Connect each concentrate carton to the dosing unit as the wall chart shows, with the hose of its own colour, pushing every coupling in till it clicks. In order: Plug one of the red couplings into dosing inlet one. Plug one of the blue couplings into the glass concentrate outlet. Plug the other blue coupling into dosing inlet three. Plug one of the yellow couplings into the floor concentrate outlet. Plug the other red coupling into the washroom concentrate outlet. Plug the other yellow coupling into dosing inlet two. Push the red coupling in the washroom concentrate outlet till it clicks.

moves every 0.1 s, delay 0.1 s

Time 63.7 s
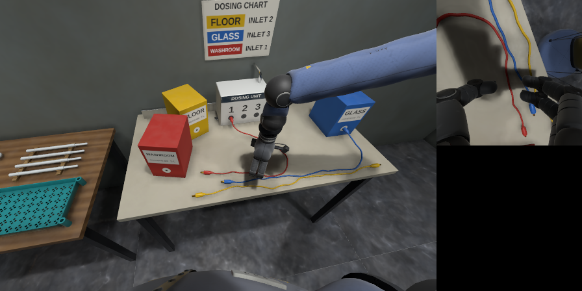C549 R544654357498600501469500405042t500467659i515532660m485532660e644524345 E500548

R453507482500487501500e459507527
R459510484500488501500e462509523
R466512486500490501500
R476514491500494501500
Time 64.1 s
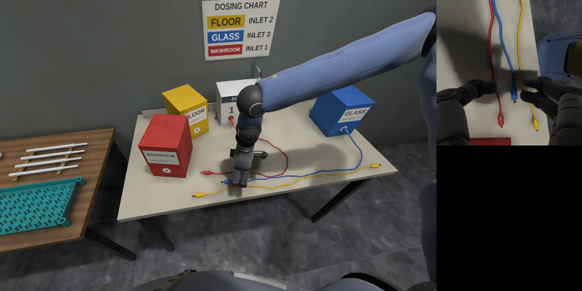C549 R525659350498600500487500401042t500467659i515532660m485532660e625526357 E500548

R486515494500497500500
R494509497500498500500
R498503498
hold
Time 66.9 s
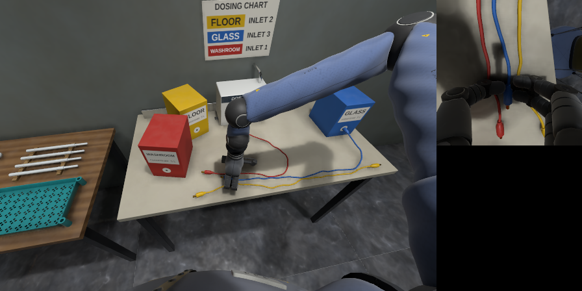C548 R520670352498600500482500402012t500482659i515515657m485517660e616536363 E500548

Rm500501500
R498503500i500502503
Rt500507496i500499500m500495497
R498503500501500500500t500514492i500494498m500489495
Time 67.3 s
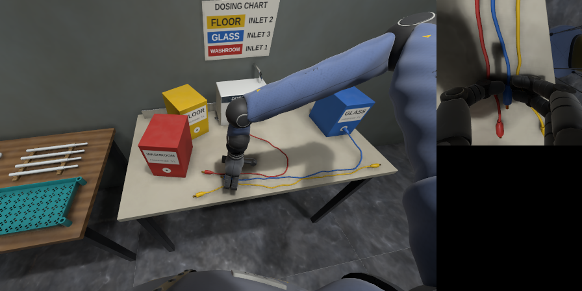C548 R520670352497600500481499402011t500481659i515514657m485516659e617536363 E500548

Rt500518489i500489496m500485493
Rt500515491
hold
Rt500514491m500485493
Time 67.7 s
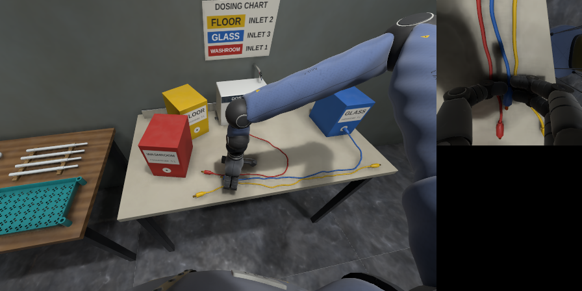C548 R519670352497600500481499402004t500486657i515510656m485515659e616537363 E500548

Rt500515491i500492497
hold
hold
hold
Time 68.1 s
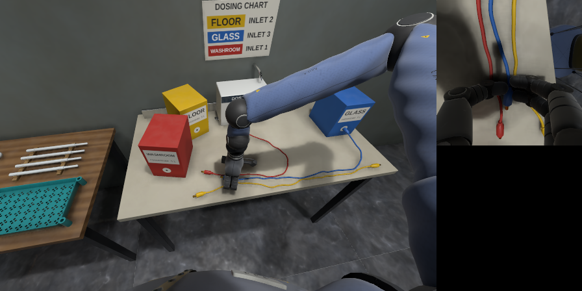C548 R519670352497600500481499402004t500487657i515510656m485516659e616537363 E500548

hold
hold
hold
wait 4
R500493501
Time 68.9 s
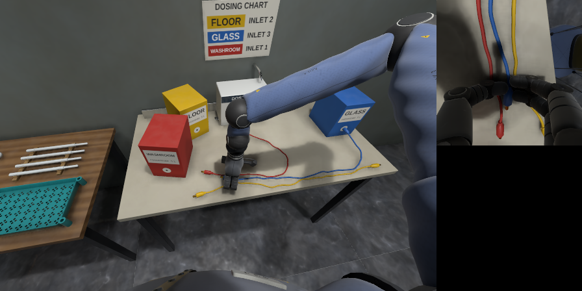C548 R519670352497600500481499402003t500487657i515510656m485516659e616537363 E500548

R500484503501501500500
R499476508500502500500t500515491i500493497m500483493
R498470514500503500500e506478494
R498467525500506500500e507476493
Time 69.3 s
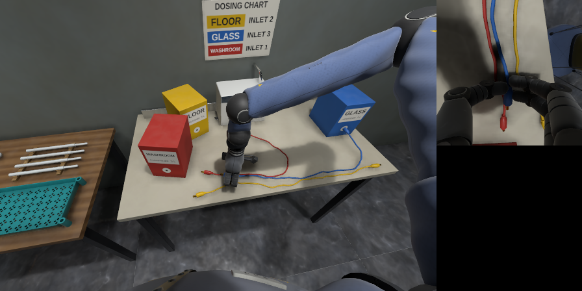C549 R520664353497600500480500402003t500487657i515508656m485516659e618533362 E500548

R499467534500509500500t500516490i500492496m500482492e509479492
R500470541500511500500e507483493
R501472545501514500500e504487495
R503475546501516500500e504490496
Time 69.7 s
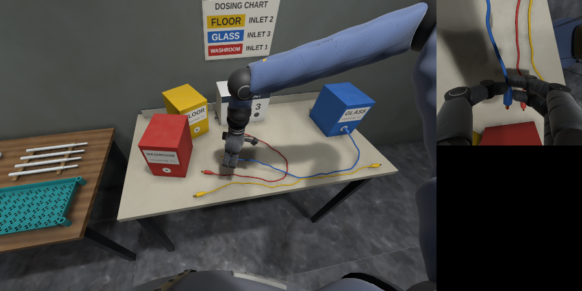C549 R520650368496600501468500405002t500487658i515507657m485515660e620522359 E500548

R507479544501517500500e507492495
R510483540501518501500e508497495
R513487535501519501500e509500495
R517491531501519500500
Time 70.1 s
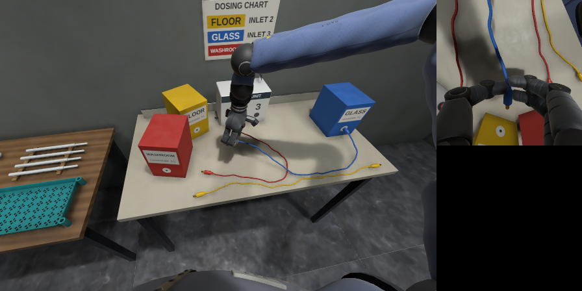C549 R524641389496600502441499419002t500487658i515507657m485515660e624519356 E500548

R521495528501519500500
R525499527502518500500
R530502525502518500500
R534504524501519500500
